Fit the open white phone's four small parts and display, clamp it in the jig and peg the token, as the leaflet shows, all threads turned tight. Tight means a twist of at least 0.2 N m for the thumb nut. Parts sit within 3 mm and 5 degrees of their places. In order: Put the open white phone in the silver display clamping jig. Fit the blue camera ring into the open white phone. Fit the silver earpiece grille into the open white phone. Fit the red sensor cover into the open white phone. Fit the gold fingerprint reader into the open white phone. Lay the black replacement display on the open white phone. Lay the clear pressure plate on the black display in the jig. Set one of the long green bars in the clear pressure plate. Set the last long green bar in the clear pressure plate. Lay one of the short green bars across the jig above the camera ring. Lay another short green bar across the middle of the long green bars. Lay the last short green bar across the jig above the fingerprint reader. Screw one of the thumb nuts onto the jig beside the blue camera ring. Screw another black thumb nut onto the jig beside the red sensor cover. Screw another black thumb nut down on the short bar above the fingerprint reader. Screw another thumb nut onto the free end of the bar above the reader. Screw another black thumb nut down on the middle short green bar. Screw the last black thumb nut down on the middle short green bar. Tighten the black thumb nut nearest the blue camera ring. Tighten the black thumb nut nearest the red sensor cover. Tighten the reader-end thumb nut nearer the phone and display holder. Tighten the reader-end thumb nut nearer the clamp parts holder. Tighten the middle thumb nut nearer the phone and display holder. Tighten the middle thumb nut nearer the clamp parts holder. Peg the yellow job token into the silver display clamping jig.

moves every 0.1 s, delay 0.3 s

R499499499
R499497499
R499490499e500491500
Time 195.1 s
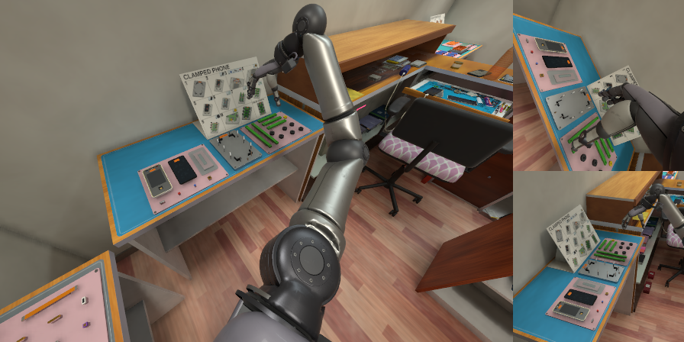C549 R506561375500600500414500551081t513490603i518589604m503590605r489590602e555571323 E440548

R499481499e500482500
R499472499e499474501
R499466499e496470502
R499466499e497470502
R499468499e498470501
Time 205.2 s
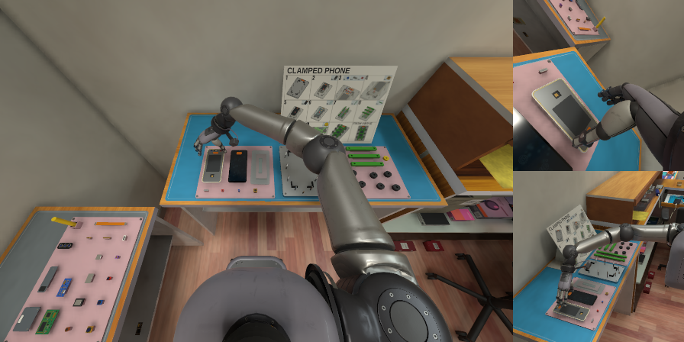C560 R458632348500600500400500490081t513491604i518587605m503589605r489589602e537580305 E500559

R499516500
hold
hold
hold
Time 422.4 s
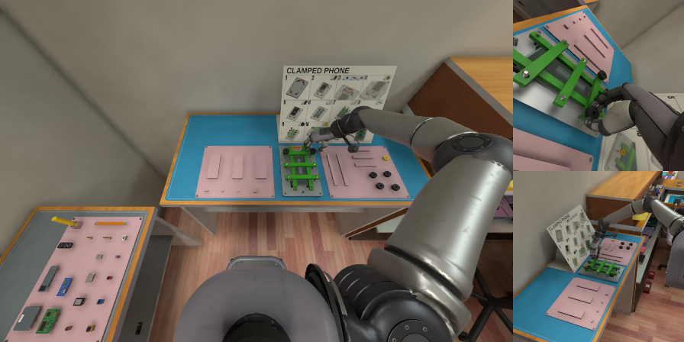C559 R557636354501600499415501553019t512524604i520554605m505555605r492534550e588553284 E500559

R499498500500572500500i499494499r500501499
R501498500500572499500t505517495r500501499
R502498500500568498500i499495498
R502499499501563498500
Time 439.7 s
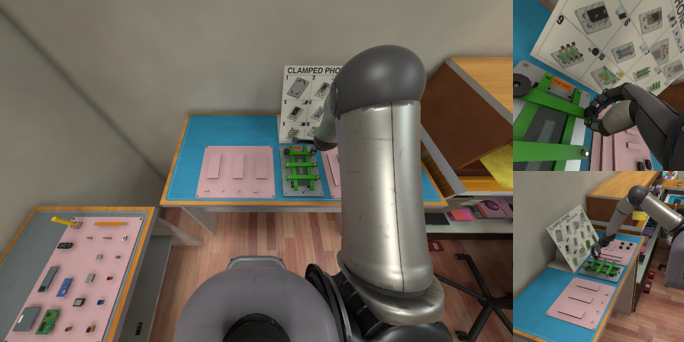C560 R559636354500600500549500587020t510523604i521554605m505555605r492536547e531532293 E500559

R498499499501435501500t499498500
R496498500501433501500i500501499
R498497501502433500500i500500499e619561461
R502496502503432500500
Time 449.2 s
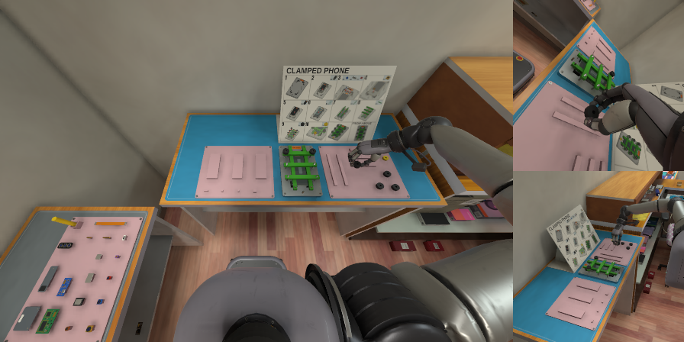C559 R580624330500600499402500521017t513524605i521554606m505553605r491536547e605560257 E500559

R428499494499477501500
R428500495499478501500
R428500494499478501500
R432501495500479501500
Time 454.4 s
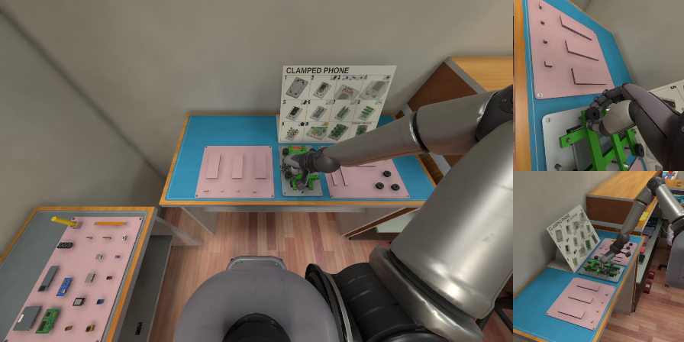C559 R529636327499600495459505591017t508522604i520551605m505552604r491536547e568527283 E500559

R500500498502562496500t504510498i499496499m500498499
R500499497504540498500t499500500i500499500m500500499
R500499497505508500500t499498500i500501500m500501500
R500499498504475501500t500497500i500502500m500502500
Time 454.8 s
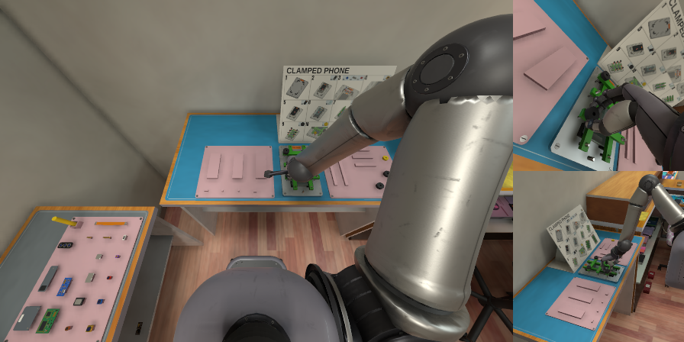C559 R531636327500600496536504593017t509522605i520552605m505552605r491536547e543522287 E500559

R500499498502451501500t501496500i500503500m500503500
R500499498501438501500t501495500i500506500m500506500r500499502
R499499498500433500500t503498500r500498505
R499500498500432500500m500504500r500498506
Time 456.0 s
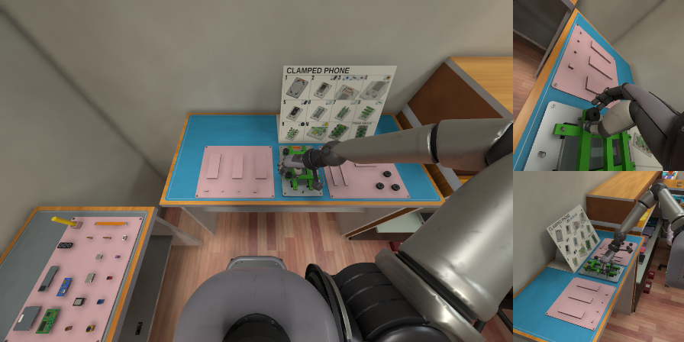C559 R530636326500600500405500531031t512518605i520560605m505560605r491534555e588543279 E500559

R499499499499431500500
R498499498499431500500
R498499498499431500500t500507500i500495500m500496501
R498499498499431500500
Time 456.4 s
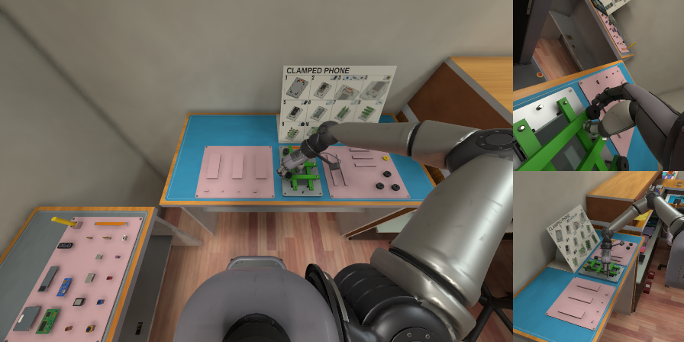C560 R531636327501600501410501456031t512518605i520560605m505560605r491534555e585553287 E500559

R499499499499443500500t500506500i500495500m500495500
R499499499499463500500i500495500m500494500
R499499499t500502499i500499499m500498499
Rt501508498i499496499m500497499
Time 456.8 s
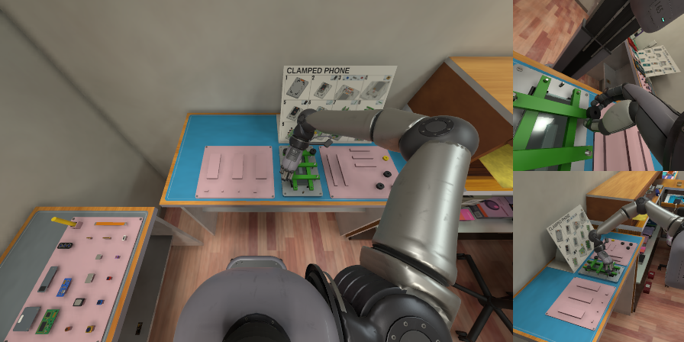C560 R531636326500600500470500405021t512523605i520556606m505556606r491534555e572555296 E500559

R500499499t501515495i499493498m500495497r500500498
Rt502519494i498491498m500492497
R499499499500504500500r500500498
R500499498500523500500m500492497r500500498
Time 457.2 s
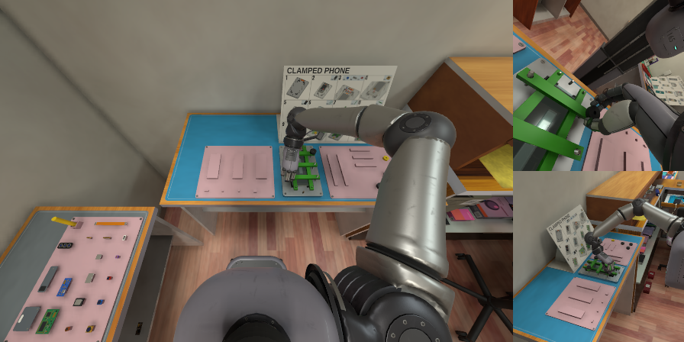C560 R531636326500600500479500402019t513524605i520556605m505555605r491534555e569556298 E500559

R500499498501546500500i499491497r500500498
R500498498501564500500r500500498
R500498499500572500500
R499498499500574501500r500500498
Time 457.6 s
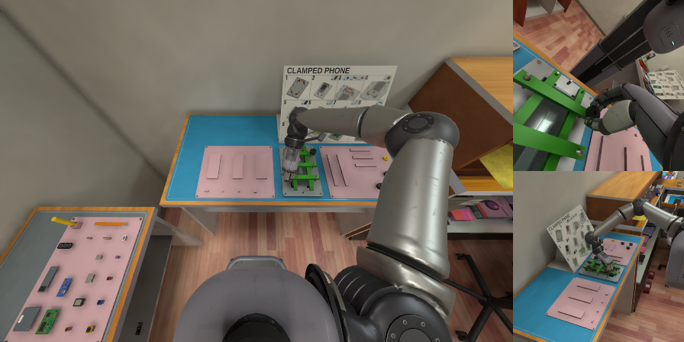C560 R531636326500600500460500408018t512524604i520555605m505555605r491534552e573555296 E500559

R499498499500575501500
R499498499500575501500
R498498500500575501500t504517495r500501498
R497498500500575501500
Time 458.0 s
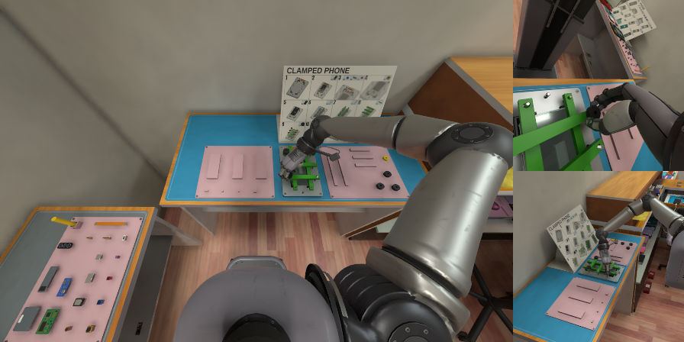C560 R531636326501600501406501465018t511525604i520555605m505555605r491534550e586552286 E500559

R497498499500575501500
R498498499500575501500
R499498500500576500500t505519494r500501499
R501498500501576499500e414457519
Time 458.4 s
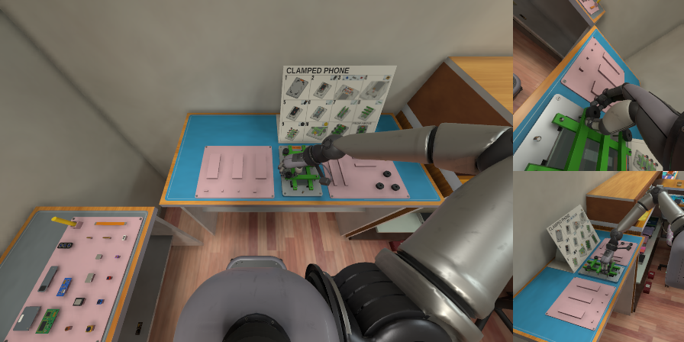C559 R530636326500600499411500546018t511524605i520554605m505554605r491535548e585539279 E500559

R501498500501575498500
R501498500501574498500
R501498499501568498500t505515496i499494499m500495498
R500498499501533499500t501506498i499498499m500498499
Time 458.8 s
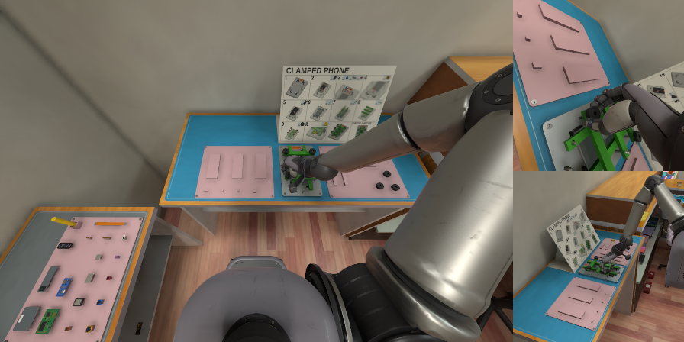C560 R530636326499600499476501597018t511524605i520554605m505554605r491536547e560524285 E500559

R500498499501491499500t498499500i500500499m500501500
R500499500500457500500t498498500i500501500m500502500
R500499499500440500500t499497500i500503500m500503500
R499500498500435500500t499497500i500504500m500505500
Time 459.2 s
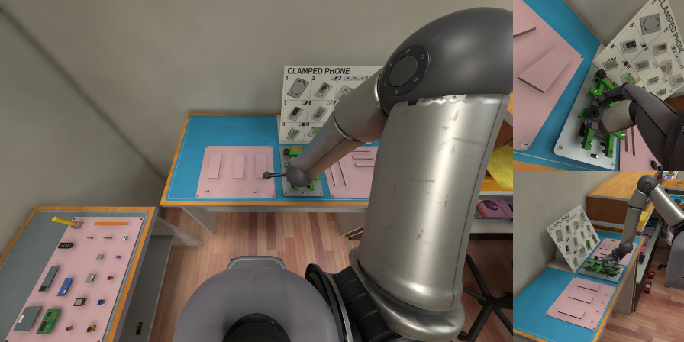C560 R531636326500600500516500599021t511522605i520555605m505555605r491536547e544522286 E500559

R498500498500433500500t500496499i500504500r500499503
R499500499500433500500t501497499r500498505
R501500499501433500500t502499500r500498506
R502500500501434499500r500499505e566561485
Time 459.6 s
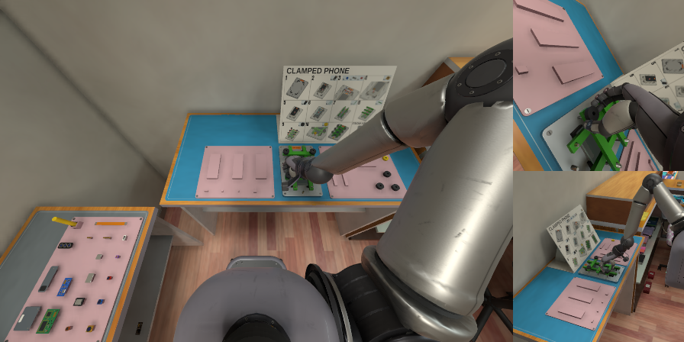C560 R530636326499600499448500585029t511518605i520559605m505560605r491535548e566526283 E500559

R504500500502434499500
R503499500501434499500r500500502e520549507
R502499500500434500500
R500499499500434501500
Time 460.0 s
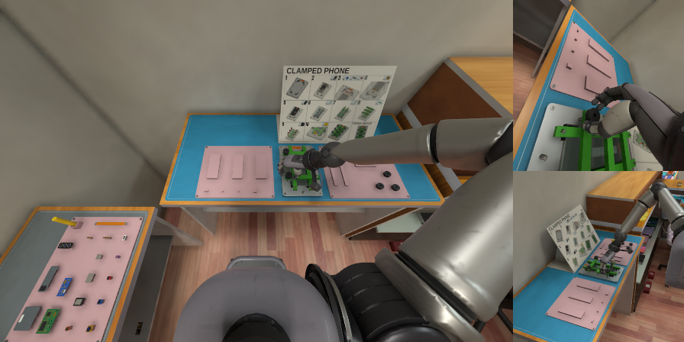C559 R530636326500600500407500536030t512517605i520560605m505560605r491534554e588543279 E500559

R499499499499434501500
R498499499499434501500
R498499499499433500500t500504500i500497500m500497500
R498499498500433500500t500506500i500496500m500495500
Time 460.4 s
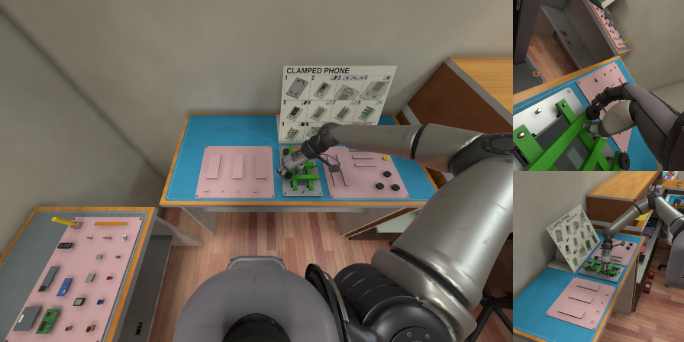C560 R531636327500600501407501464030t513518605i520560605m505560605r491534555e587554285 E500559

R498499498500436500500t500506500i500496500m500495500
R499499499500453500500t500505500i499496500m500495500
R499499499499473500500t500500499i500496500m500501500
Rt500500499i500498500m500501500
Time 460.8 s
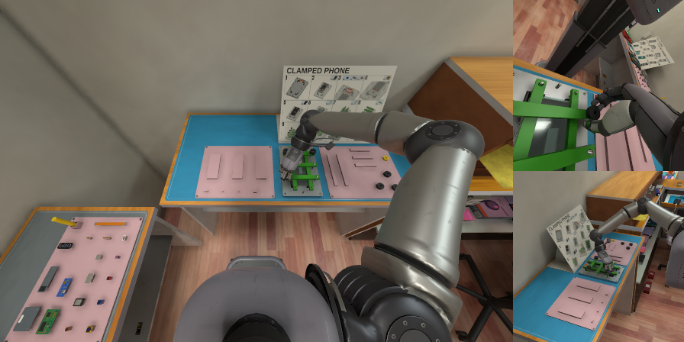C560 R531636326500600501456500410022t513522605i520557605m505556605r491534555e574556295 E500559

Rt500508498i499498499m500496499
Rt501514497i499496499m500493498r500500498
Rt501513497m500494498
R500499499501510499500t501513497i499494499m500494498r500500498
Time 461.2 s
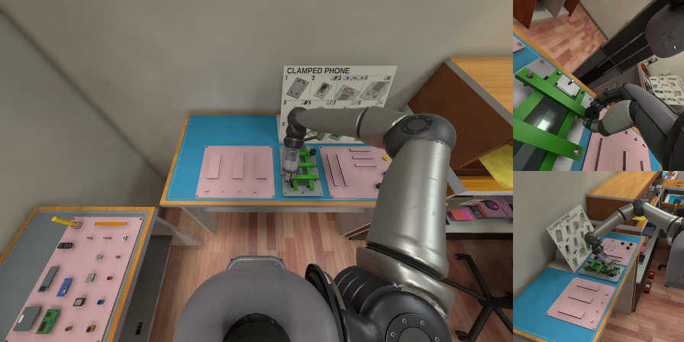C560 R531636326499600499478499402021t513522604i520555605m505556605r491534555e570557298 E500559

R500499499501532499500i499494498r500500498
R500499499501554500500r500500498
R500499499500568500500t503513496m500493497r500500498e543496471
R500499499500573501500t503514496i499494498r500500498
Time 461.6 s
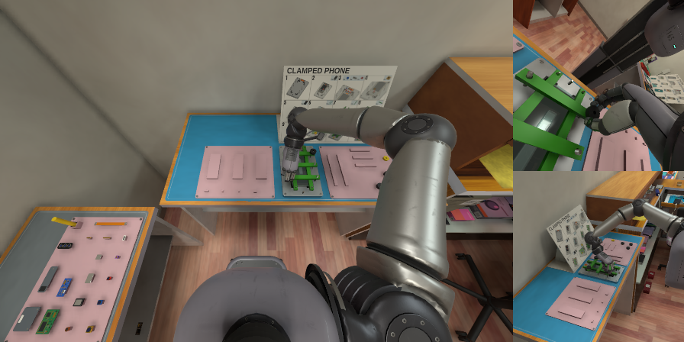C560 R531636326500600500461500408019t512524604i520555605m505555605r491534552e572556297 E500559

R499499499500575501500t504516495i499493498m499492497r500500498
R499499499500575501500t504517495i499492498m499491497r500501498
R499499499500575501500t503516495r500501498
R498499499500575501500r500501498
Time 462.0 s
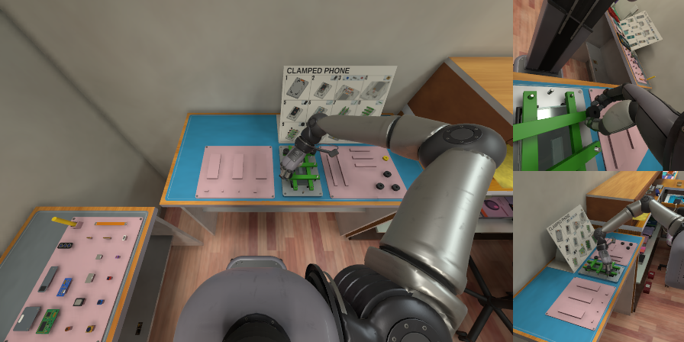C560 R531636326501600501411501454018t512525604i520555605m505555605r491534550e585554287 E500559

R497499499500575501500i499491497
R497498499500575502500
R498498500500575501500t503517495r500501499
R500498500500575500500t505518494i499494498m500493497e407445520
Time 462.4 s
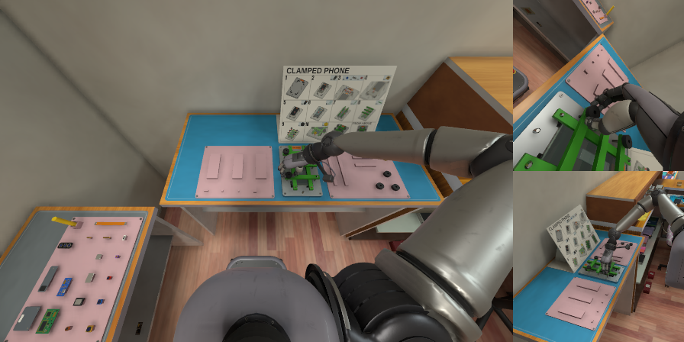C559 R530636326501600500406501535018t512524604i520555605m505554605r491535548e588544279 E500559

R501498500501575498500
R501498500501575498500
R501499499501574498500
R501499499501557498500t503511497i499496499m500496498
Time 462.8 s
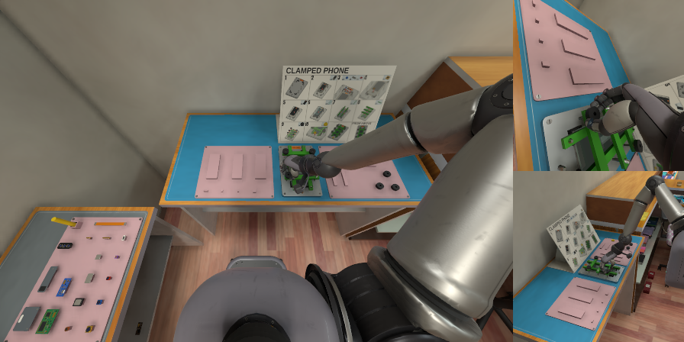C560 R530636326499600499463501593018t511523604i520554604m505554605r491536547e562525284 E500559

R500499499501516499500t499502500i500499500m500499500
R499499500501476499500t498498500i500501500m500501500e534502500
R500499500500448500500t498497500i500502500m500502500
R500499499500437500500t499497500i500503500m500504500
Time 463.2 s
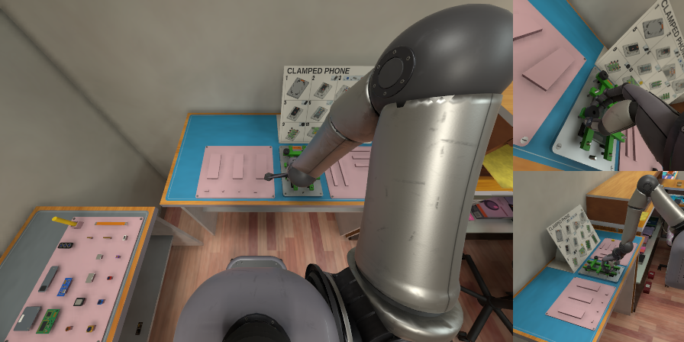C560 R532636326500600500523500597020t512523605i520555605m505555605r491536547e537521286 E500559

R499500498500434501500t499497500i500503500m500504500
R498500498500433500500i500501500
R499500498500433500500
R501500499501433499500t501499500i500501500m500502500r500499503
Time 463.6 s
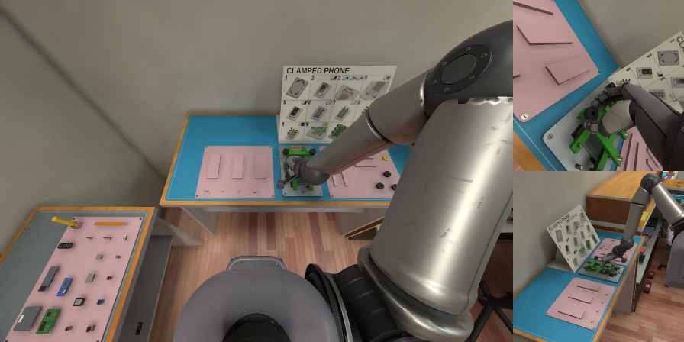C560 R530636327500600500466500594026t511519605i520558605m505558605r491536547e560524284 E500559

R504500500501434499500r500498505e566570485
R506500501502435499500r500498505e540564496
R504499501501435500500r500499504
R501499500500434501500i500501501r500500503
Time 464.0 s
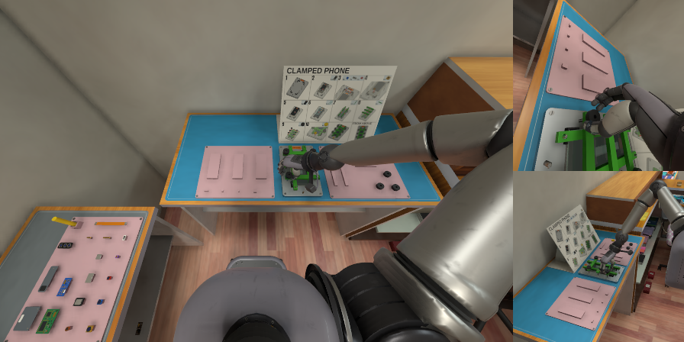C559 R529636326501600500407501537030t512518605i520559605m505561605r491534550e587541278 E500559

R499498499499434501500r500500503
R498499499499433501500i500501500
R498499499500433500500
R498499498500433500500t501506500i500494500m500495500
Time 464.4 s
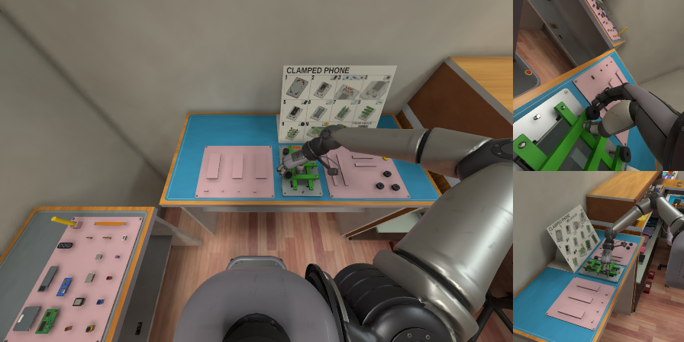C560 R531636327500600500406501465030t512518605i520560606m505561605r491534554e589555283 E500559

R498499498500434500500i500495500
R499499499499442500500t500506500i500495500m500495500
R499499499499461500500t500505500i500494500m500495500
Rt499500500i500496500m500499500
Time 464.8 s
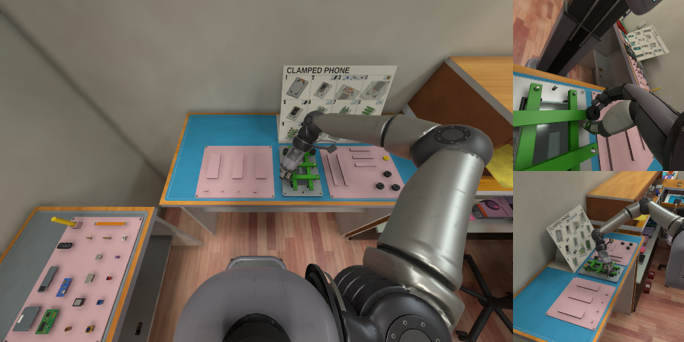C560 R531636326500600501447501415023t513522605i520557606m505557605r491534555e577557294 E500559

Rt500506498i499497499m500498499
Rt501512496i499495498m500496498r500500498
Rt501514496i499495498m500495498
R499499499500501500500t501514496i499493498m500494498r500500497
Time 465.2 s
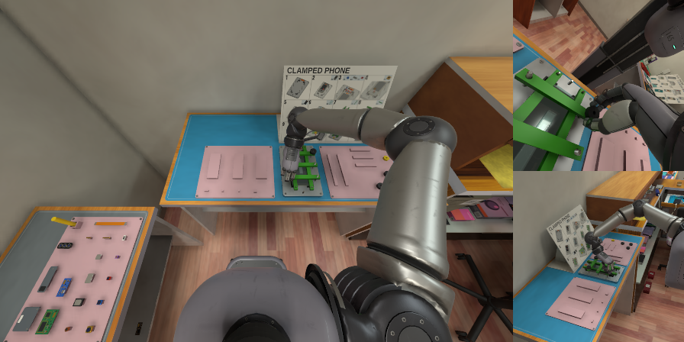C560 R531636326499600500478500402020t513522605i520555606m505555605r491534555e571558298 E500559

R500499499500518500500t501513497
R500499499501541500500r500500498
R500499499501561500500r500500498e540499475
R500499499500571500500
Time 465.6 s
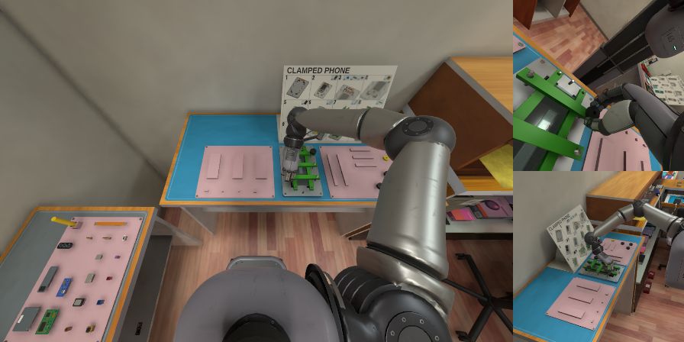C560 R531636326499600500475500403019t512524604i520555605m505554605r491534552e572558297 E500559

R500498499500574500500t503514496i499492498r500501498
R499499499499575500500t504516495i499491497m500492497r500501498
R499499499500575501500t504517494i498490497r500501498
R499499499500575501500r500501498
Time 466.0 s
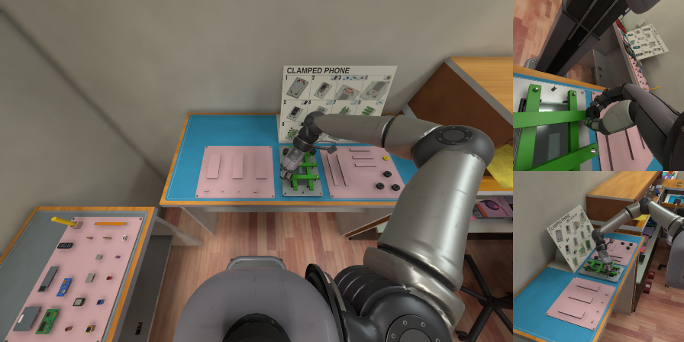C560 R531636326501600501412501452018t512524605i520555606m505555605r491534550e584557289 E500559

R497499499500575501500
R496498499500575501500r500501499
R497498499500575501500
R499498499501575501500e402428520
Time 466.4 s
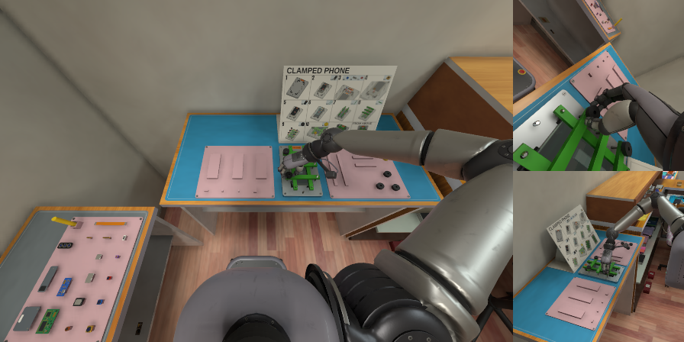C559 R530636326501600500403501523018t512524604i520555605m505554605r491536548e591548278 E500559

R501498500501576499500t506520494i500494498m500494498
R503498500501576498500
R503498499501574497500
R502498499501571497500e391491498
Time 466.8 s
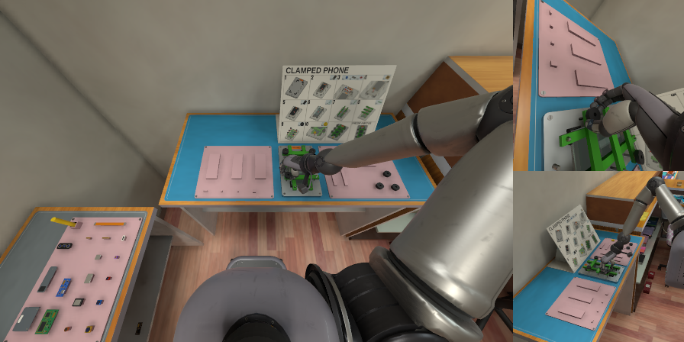C560 R529636326498600498451501587018t510522604i519552605m505554605r491536547e564525283 E500559

R501498499501543498500t502509498i499496499m500497499
R500498499501502499500t498499500i499499500m499500500
R500499499501465500500t498498500i499500500m500501500
R500499499500444500500t499497500i500502500m500502500
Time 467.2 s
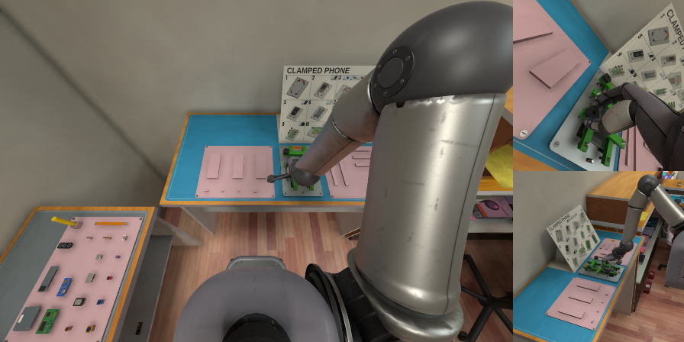C560 R531636326500600499525501597019t513523604i521554605m505554605r491536547e533521285 E500559

R499499499500436501500t499496500i500503500m500504500
R498499498500434501500t500496500i500505500m500505500r500499502
R498499498501433501500t501498500r500498505
R500500498501433500500r500498506
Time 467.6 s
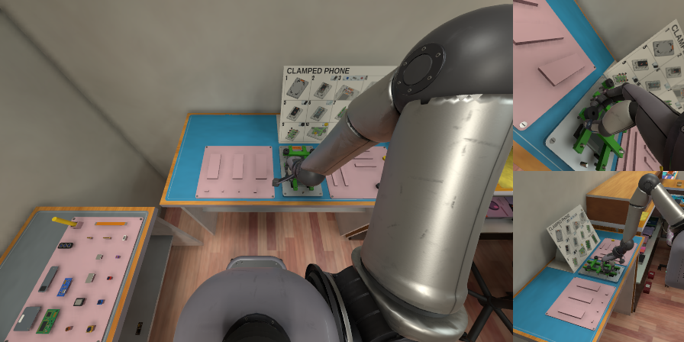C560 R530636326500600499479501598024t511520605i520556606m505557606r491536547e552522285 E500559

R503500500502433499500e592577476
R506500502502434499500t501500500r500500503
R506499502502435499500r500500502
R504499501501435500500
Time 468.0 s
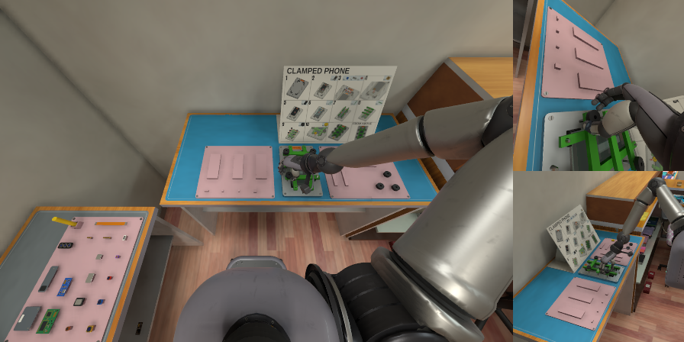C559 R529636326500600499413500548030t512518605i520561606m505560606r491534553e584538279 E500559

R501499499500434500500r500500501
R499499499499433501500
R498498499499433501500
R498498499499433501500t500501500i500498500m500499500
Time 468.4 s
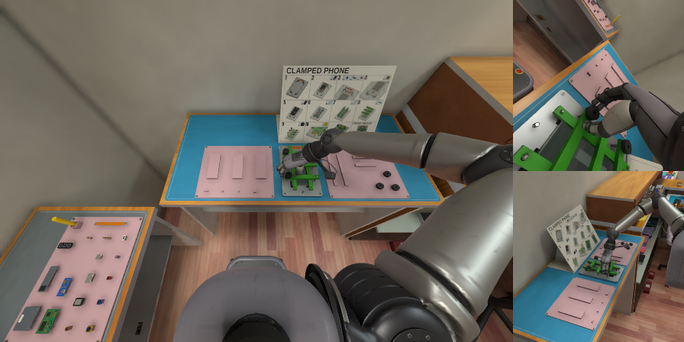C560 R531636327501600501401501487030t512518605i520561606m505560606r491534555e591556281 E500559

R498499499500434501500t500505500i500494500m500494500
R498499498500434500500t500505500i500494500
R499499498500447500500t500505500i500493500m500494500
R499498499500467499500t500505500i500493500m500500499
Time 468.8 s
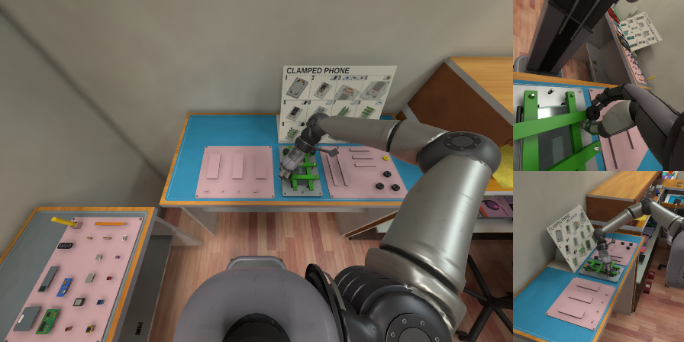C560 R531636326500600500436500423027t513519605i520559606m505559606r491534555e580559292 E500559

Rt500503499i499497499m500498499
R500499499500495500500t500510497i499495498m500495498r500500499
Rt501516495i498492497m500492497r500500497
Rt501517495i499491497m500492497
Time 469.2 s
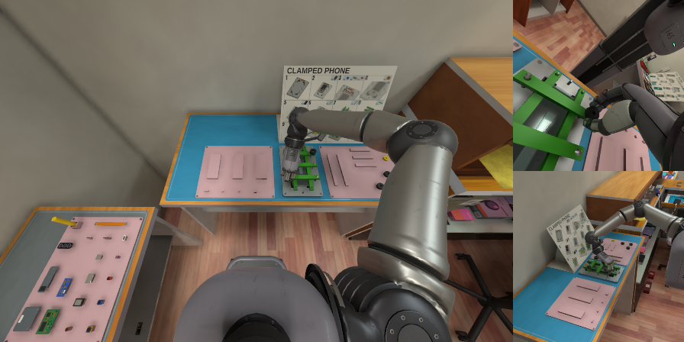C560 R531636326500600500477500403021t513522605i521554606m505556605r491534555e572559297 E500559

R499499499t501517495i499490497m500491497
Rr500500498
Rr500500498
Rr500500498
Rt501512497i498493498m500495498r500500498
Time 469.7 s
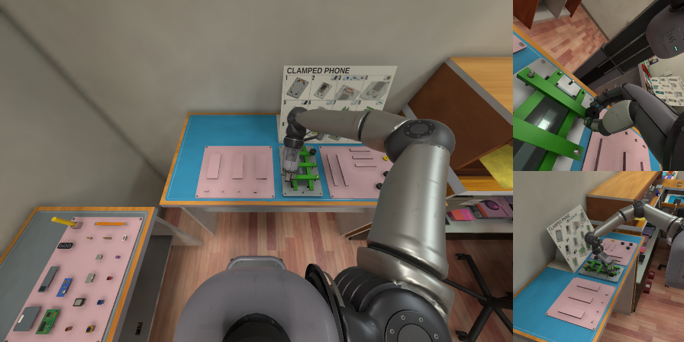C560 R531636326499600500479500402018t513523604i521553606m505554605r491534551e572559297 E500559

Rr500501498
Rr500501498
Rr500501498
R499498499
hold
R499498499500505499500
R499499499500525499500
R499499499500548500500
